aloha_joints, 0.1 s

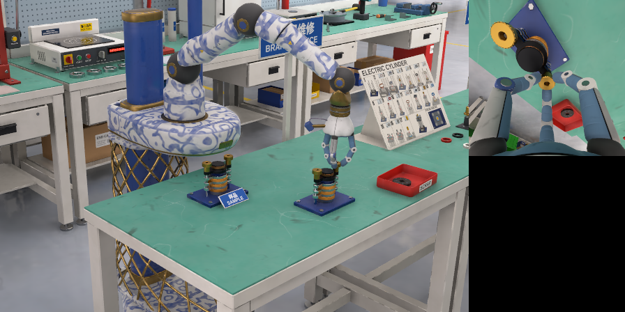R joints -4 50 19 77 -18 56 -88, 602 143 124, 0 -1 -100, -40 92 0, 22, tips 0 -19 146, 17 9 146, -17 10 146. Torso joints 580. Base. Camera 1769 -1375 848, -68 64 -35, 68 73 1
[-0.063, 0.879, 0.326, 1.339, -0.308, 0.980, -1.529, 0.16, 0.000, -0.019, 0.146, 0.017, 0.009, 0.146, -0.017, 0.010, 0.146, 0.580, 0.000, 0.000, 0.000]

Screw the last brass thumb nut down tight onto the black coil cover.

[-0.083, 0.875, 0.293, 1.336, -0.276, 0.977, -1.401, 0.05, 0.000, -0.004, 0.138, -0.002, -0.001, 0.135, 0.003, -0.002, 0.134, 0.580, 0.000, 0.000, 0.000]
